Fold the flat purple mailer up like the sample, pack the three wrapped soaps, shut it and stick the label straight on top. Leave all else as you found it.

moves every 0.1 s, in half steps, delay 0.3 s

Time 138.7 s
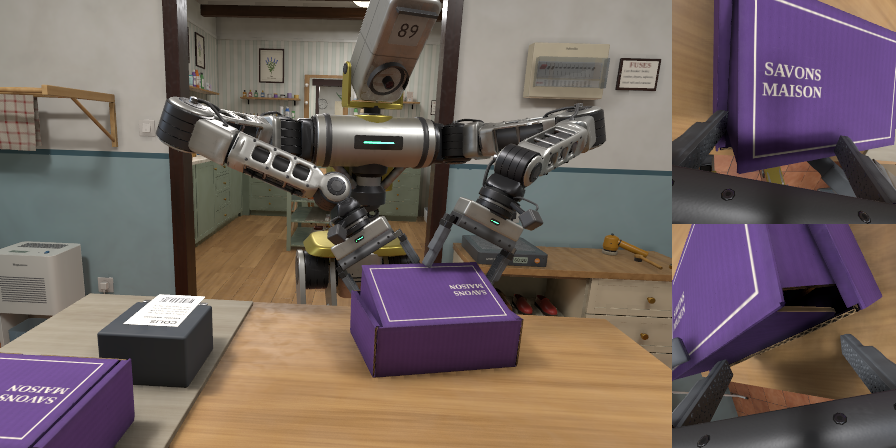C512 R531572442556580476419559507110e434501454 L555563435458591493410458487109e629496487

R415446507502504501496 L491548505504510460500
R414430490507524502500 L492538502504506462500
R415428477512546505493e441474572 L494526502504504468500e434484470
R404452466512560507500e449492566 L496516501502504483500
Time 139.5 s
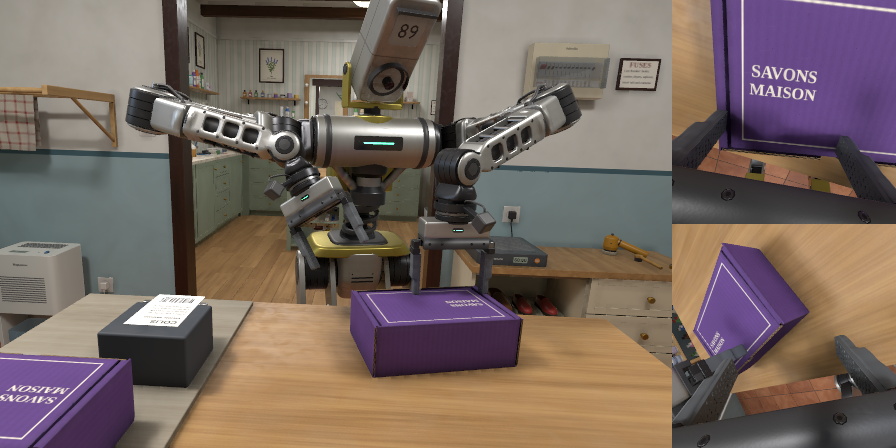C512 R499555440542583464425554539093e406496481 L554569436503600500400503493110e606487475

R382500455496566495494
R380500456494566493500
R380502454490566492493
R378510454487564489500
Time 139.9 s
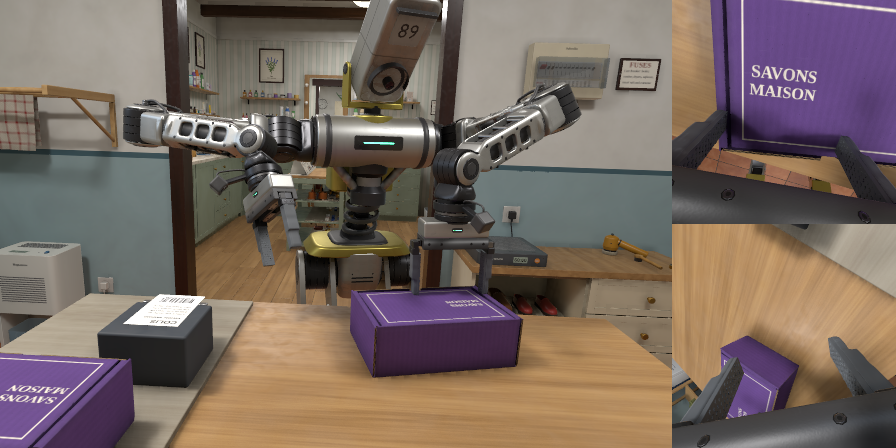C512 R471555430520583449459555573081e398505496 L554569436503600500400503493110e607487475

R385514459485556490500
R429512474490534494500
R475504490
R499500498
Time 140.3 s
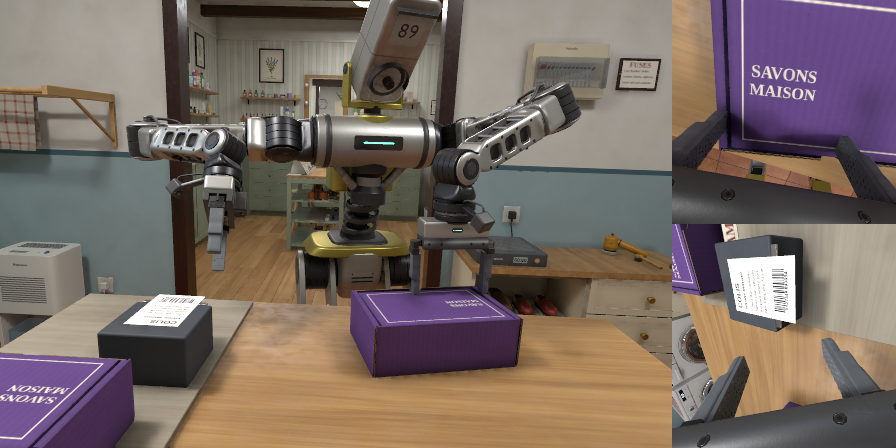C512 R445556421500577437499563577074e395512508 L554569436503600500400503493110e607487475

hold
hold
hold
R499526480 L498468501
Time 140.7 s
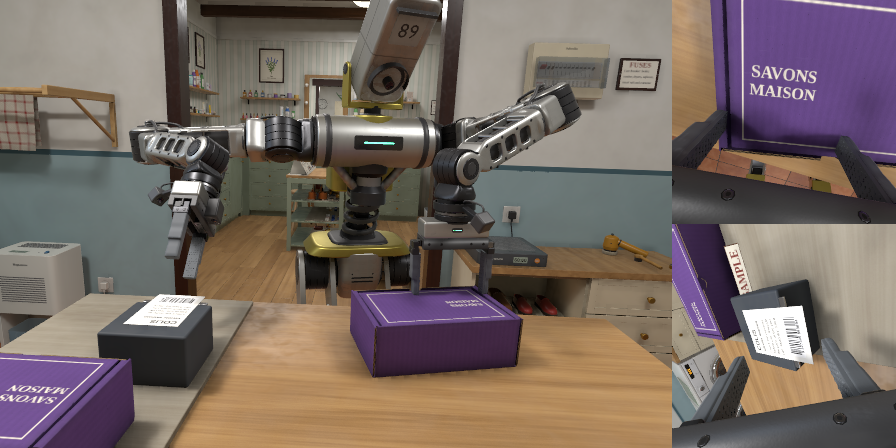C512 R442557420497577436504564576074e395512509 L554569436503600500400503493110e606487475

R498548461 L499434498501500504469
R496544464 L508426485498496517500
R498526478500498500500 L518444476496492530460
R499512490 L525468470495488541460
